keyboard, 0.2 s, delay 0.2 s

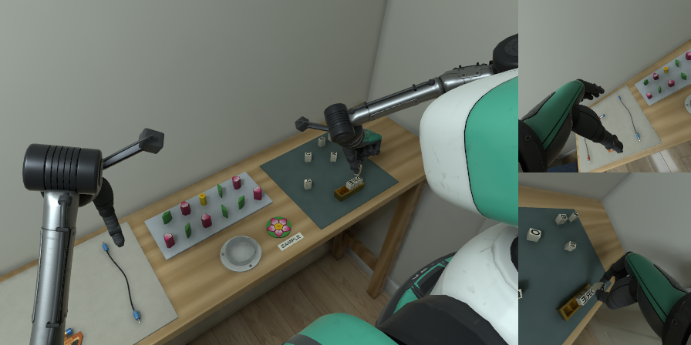R 227 689 691, 20 97 -13, 52 1 85, 4, tips 15 32 124, 16 58 125, 6 45 63, -10 43 56, -22 42 50. L -263 475 380, 0 100 0, 57 0 -82, 96, tips 15 12 123, 21 -106 124, 4 -106 125, -13 -107 122, -28 -104 102. Base. Camera 763, -3 71 70, 100 4 0

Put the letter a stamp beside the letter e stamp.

R> a10 f2 s10 q21 x4
